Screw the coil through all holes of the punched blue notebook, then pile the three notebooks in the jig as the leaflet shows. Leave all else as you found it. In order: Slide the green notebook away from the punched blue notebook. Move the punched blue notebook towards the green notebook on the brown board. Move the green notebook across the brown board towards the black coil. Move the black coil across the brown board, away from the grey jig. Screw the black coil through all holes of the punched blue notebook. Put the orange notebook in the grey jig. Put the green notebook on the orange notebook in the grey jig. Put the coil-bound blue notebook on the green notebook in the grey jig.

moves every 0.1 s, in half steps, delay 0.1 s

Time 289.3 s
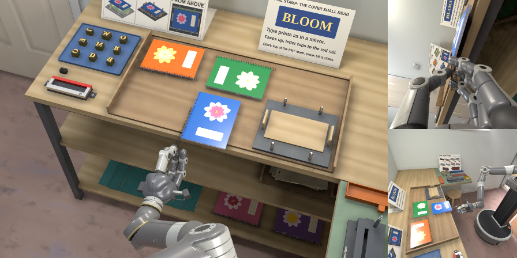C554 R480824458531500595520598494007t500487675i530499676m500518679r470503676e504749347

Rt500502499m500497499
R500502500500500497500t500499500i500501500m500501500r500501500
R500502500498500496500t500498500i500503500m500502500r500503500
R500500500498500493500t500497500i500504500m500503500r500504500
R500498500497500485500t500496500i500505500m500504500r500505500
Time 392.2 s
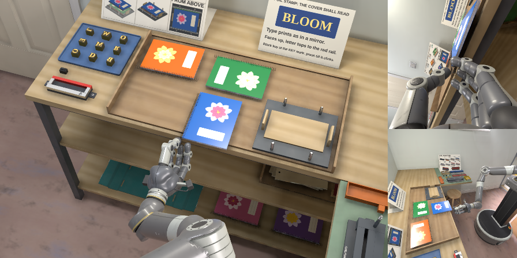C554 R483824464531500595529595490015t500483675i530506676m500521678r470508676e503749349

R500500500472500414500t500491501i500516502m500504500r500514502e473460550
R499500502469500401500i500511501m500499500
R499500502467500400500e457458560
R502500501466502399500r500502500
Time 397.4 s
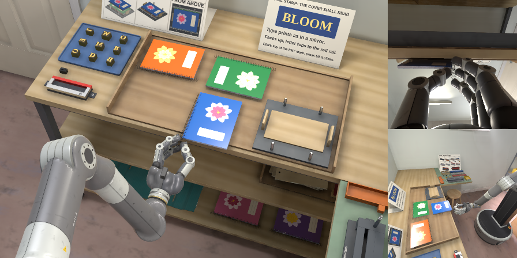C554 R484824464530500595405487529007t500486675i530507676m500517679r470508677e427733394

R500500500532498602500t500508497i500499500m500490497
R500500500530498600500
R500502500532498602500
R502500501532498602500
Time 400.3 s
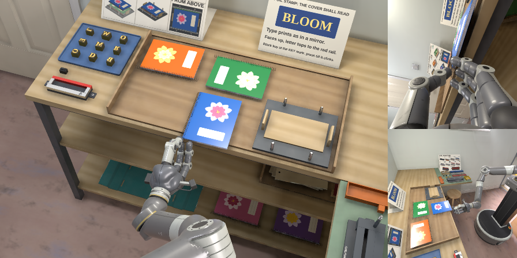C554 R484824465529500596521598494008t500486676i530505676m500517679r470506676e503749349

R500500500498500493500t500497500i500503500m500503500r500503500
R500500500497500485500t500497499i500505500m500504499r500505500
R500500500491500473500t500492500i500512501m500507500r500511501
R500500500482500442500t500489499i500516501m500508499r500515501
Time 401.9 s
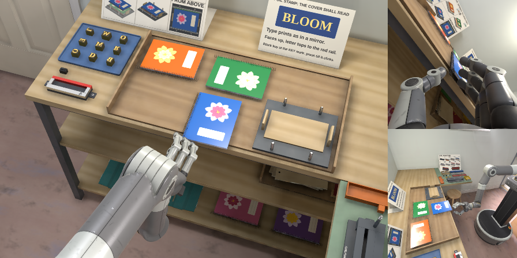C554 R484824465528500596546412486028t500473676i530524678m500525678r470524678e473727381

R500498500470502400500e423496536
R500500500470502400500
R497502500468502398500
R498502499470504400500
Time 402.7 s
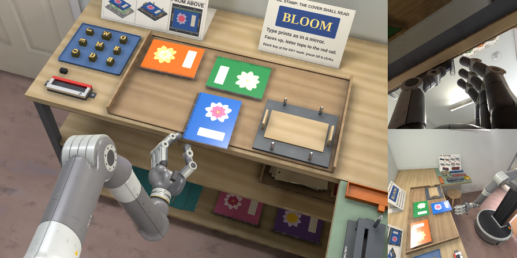C554 R484824465528500596413458525028t500473676i530524678m500525678r470524678e439729393

R500502500470504400500
R498500499470502400500
R500502497470502400500
R500502497470502400500
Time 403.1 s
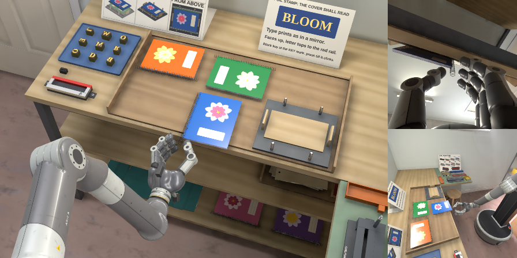C554 R484824465528500596411538525028t500473676i530524678m500525678r470524678e421735394

R498502499470502400500
R498502499470502397500
R500502497470502397500e445542482
R501502498470502400500
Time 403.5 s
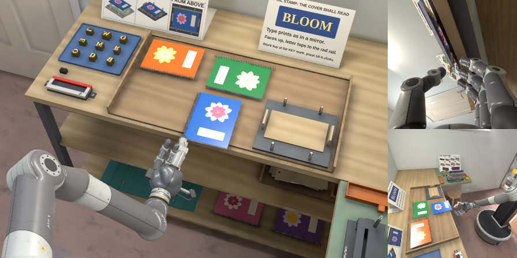C554 R484824465528500596466594510028t500473676i530524678m500525678r470524678e406745391

R501502498472502406500
R498502499482502442500
R498500499495502481500
R501500498
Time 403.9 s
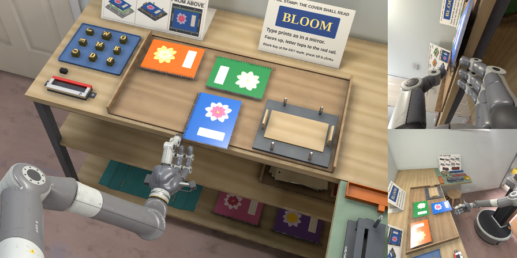C554 R484824465529500596521598494028t500473676i530524678m500525678r470524678e397753386

hold
hold
hold
Rt500505500i500496500m500496500r500495500
R500500500500500503500
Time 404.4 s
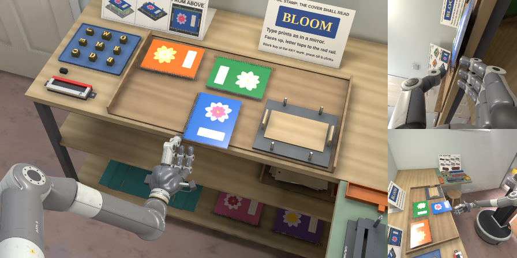C554 R484824465529500596520598494028t500473676i530524678m500525678r470524678e397753386

R500500500501500506500i500496500m500496500
R500500500502500507500t500505500i500496500m500496500r500495500
R500500500504500514500t500505500i500496500m500496500r500495500
R500500500509500527500i500496500m500496500
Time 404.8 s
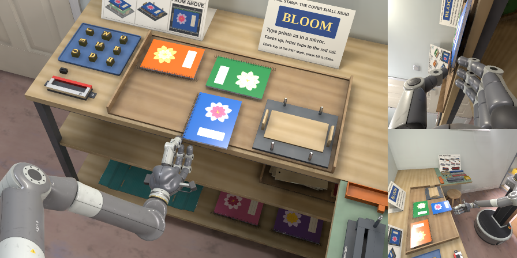C554 R484824465529500596516599495017t500479676i530520678m500520678r470518678e397752387

R502500501518500558500t500505500i500496500m500496500r500495500
R502500501526500587500t500505500i500496500m500496500r500495500e549460521
R500500500530498600500i500496500m500496500r500495500
R502498501532498602500t500499500i500495500m500501500r500495500
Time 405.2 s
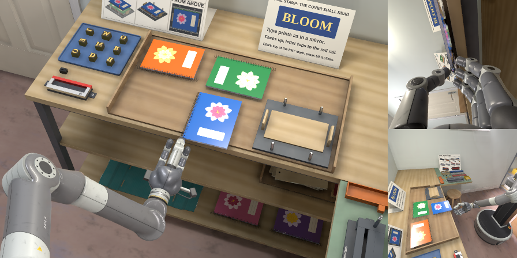C554 R484824465529500596466593511010t500483676i530515678m500516678r470513678e403747390

R502500501532500602500i500495500r500495500
R499500502530500600500i500495500
R499498502530498600500i500495500
R502498501532498602500t500503499i500500499m500498500e577464505
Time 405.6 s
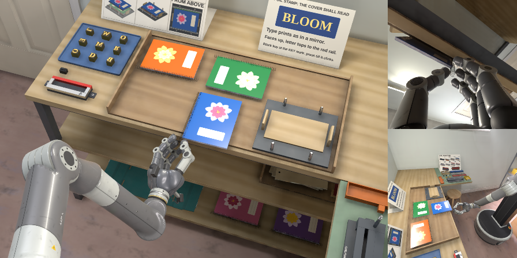C554 R484824465530500596411537528012t500482676i530510678m500517678r470508678e416738393

R502500501532498602500t500507498i500499499m500496499r500498499
R502500501532498602500t500511496i500498498m500494498r500496498
R500500500530498600500
R500500500530498600500m500494498
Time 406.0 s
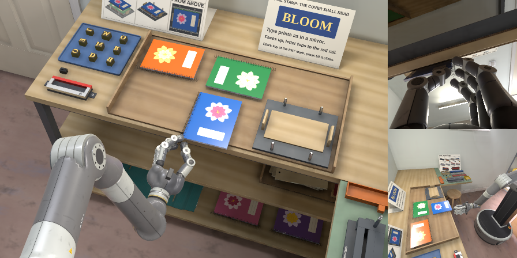C554 R484824465530499595414457527008t500485675i530508677m500517678r470505677e433731393

R500500500532498602500m500492498
R500500500532498602500i500499500
R502500501532496602500
R502500501532496602500m500492497
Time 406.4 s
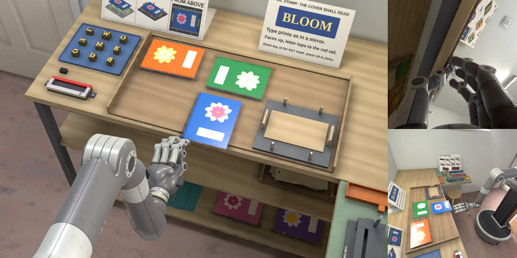C554 R484824465530500595471405509008t500486675i530506676m500517678r470504676e451727390

R501502498530498600500
R500502500530498600500e569502468
R500502500532498602500
R500502500532498602500
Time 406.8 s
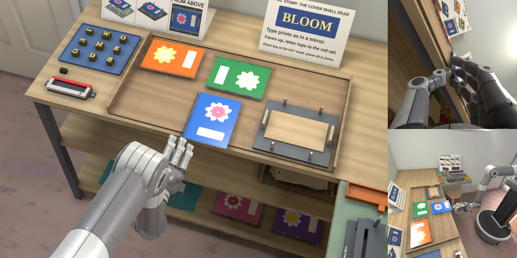C554 R484824466530500596546413485008t500486675i530506676m500517678r470503676e468727383

R501500498532498602500
R501500498530496600500e559518458
R498502499530496600500
R497502500532498602500
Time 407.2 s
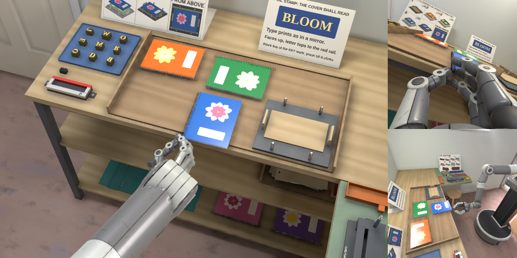C554 R484824466529500596593476472008t500486675i530506676m500517678r470503676e483730374

R500502500532498602500e551534449
R501502498532498602500
R498502499530498600500
R498502499530498600500e538540449
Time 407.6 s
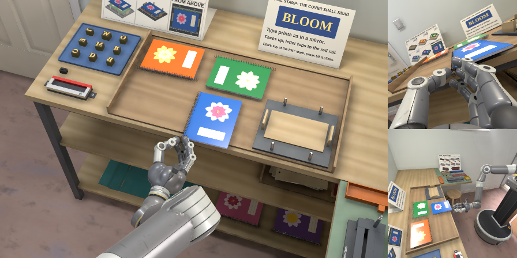C554 R484824466530500596580555475008t500486675i530506676m500517678r470503676e494738362

R498502499532498602500
R498502499531498593500e527542450
R501500498519498556500
R498502499505498519500
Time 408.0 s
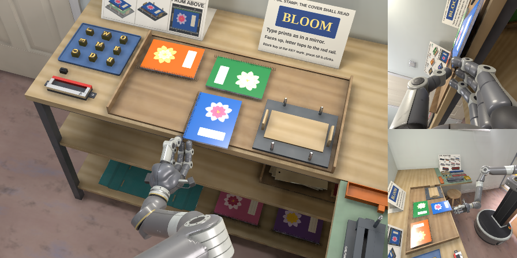C554 R484824466529500596524597493008t500486675i530506676m500517678r470503676e502747351

hold
hold
R500500500t500505498m500493498
R500500500500500497500t500502499m500498499
R500500500499500494500t500499500i500501500m500501500r500501500
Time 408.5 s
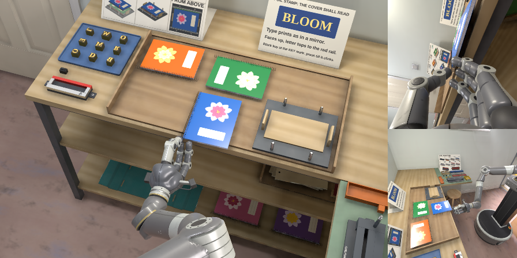C554 R484824466529500596520598494008t500486675i530506676m500517678r470503676e503748350

R500500500498500493500t500498500i500503500m500502500r500503500
R500500500496500486500t500496500i500504500m500503500r500504500
R500500500491500473500t500495500i500505500m500504500r500505500
R500500500482500442500t500489500i500514501m500509500r500517501
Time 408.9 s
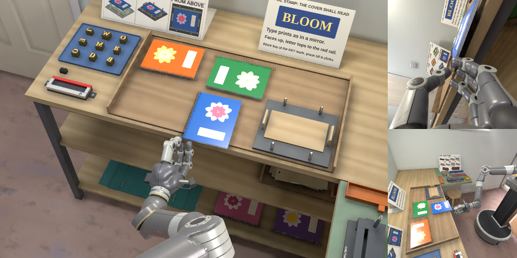C554 R484824466529500596527596492012t500484675i530508676m500520678r470505676e502747351

R498500499474500413500i500514502m500505500r500517502e471464549
R500500500470500400500t500493501i500512502m500502500
R500498500468500398500r500507501
R500500500468502398500e452462557
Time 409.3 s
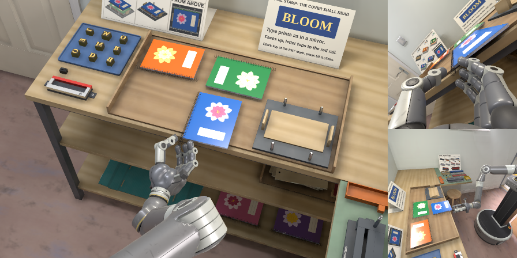C554 R484824466528500596575562478028t500475675i530521678m500526678r470521678e497740360

R500500500470502400500i500502500
R499498502470502400500
R500500500468502398500e442474551
R500500500468502398500
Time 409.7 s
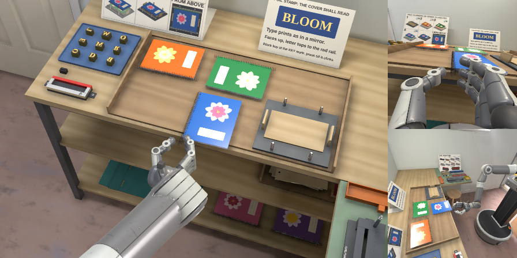C554 R484824466528500596595486472028t500473676i530524678m500525678r470524678e486732371

R500500500470502400500
R500500500470502400500e430482546
R498500499468502398500
R497500500468502398500
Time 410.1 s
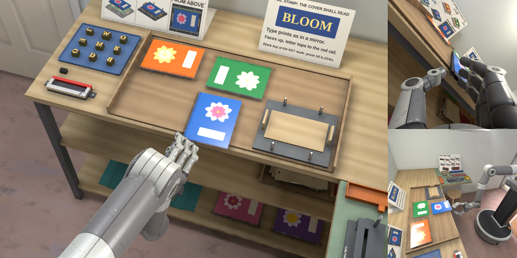C554 R484824465528500596554418484028t500473676i530525678m500525678r470524678e472728381

R501502498470502400500
R501502498470502400500e418500532
R498500499470502400500
R497500500470502400500
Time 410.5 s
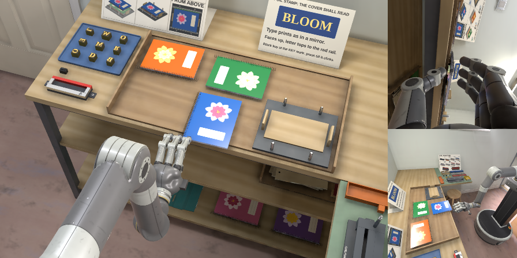C554 R484824465528500596479402506028t500473676i530525678m500525678r470524678e455726389

R501502498470502400500
R501500498470502400500
R498500499470502400500
R498502499468504398500
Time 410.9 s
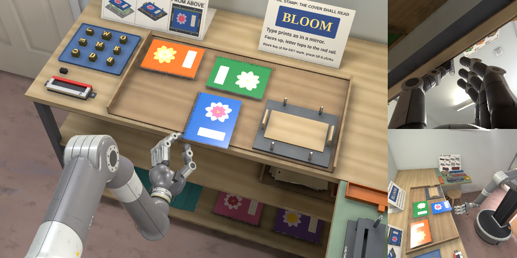C554 R484824465527500596417449523028t500473676i530525678m500525678r470524678e438729393

R501502498470504400500
R500502497470502400500
R500500497470502400500
R498502499470502400500
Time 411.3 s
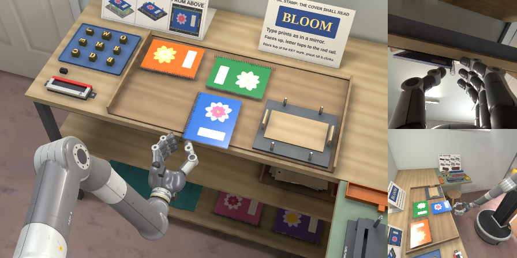C554 R484824465528500596408528527028t500473676i530525678m500525678r470524678e421736393

R498502499470502400500
R501502498471502398500
R501502498470502397500
R500502497468502398500
